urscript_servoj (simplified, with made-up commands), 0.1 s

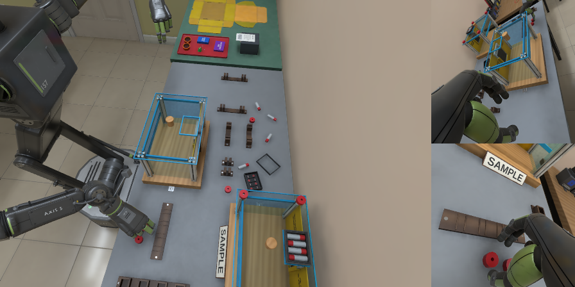R joints 49 72 -79 110 28 -58 84, 445 -382 46, -1 0 -100, 91 -41 0, 47, tips 15 16 124, 24 78 125, 6 78 126, -10 40 66, -21 39 60. L joints 108 86 -96 107 124 -71 -46, 393 335 313, 4 -8 -100, -42 90 -9, 44, tips 16 -18 124, 24 -76 125, 7 -76 125, -10 -40 66, -21 -39 60. Torso joints 453. Base. Camera 701 -570 892, -3 55 -83, 100 9 3
right: servoj([0.8549, 1.2609, -1.3834, 1.9234, 0.4833, -1.0124, 1.4710])
right: rq_move(131)
right: set_thumb([0.015, 0.016, 0.124])
right: set_index([0.024, 0.078, 0.125])
right: set_middle([0.006, 0.078, 0.126])
right: set_ring([-0.010, 0.040, 0.066])
right: set_little([-0.021, 0.039, 0.060])
left: servoj([1.8808, 1.5075, -1.6746, 1.8671, 2.1635, -1.2309, -0.8107])
left: rq_move(139)
left: set_thumb([0.016, -0.018, 0.124])
left: set_index([0.024, -0.076, 0.125])
left: set_middle([0.007, -0.076, 0.125])
left: set_ring([-0.010, -0.040, 0.066])
left: set_little([-0.021, -0.039, 0.060])
set_torso([0.453])
set_base([0.000, 0.000, 0.0000])

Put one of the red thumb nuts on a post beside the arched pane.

right: servoj([0.8187, 1.2320, -1.3919, 1.8801, 0.4374, -0.9812, 1.5001])
right: rq_move(153)
right: set_thumb([0.015, 0.020, 0.124])
right: set_index([0.024, 0.073, 0.125])
right: set_middle([0.006, 0.072, 0.126])
left: set_middle([0.007, -0.077, 0.126])
set_base([0.000, 0.000, 0.0004])
